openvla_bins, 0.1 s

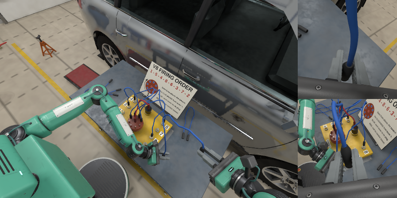R 197 191 487, -45 -30 84, 83 -48 28, 15. L 104 327 768, 84 33 43, 2 77 -64, 15. Base. Camera 1023, 6 -53 -85

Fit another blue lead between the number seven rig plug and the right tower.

118 120 133 128 128 128 0 121 113 126 135 109 119 0 128 128 128
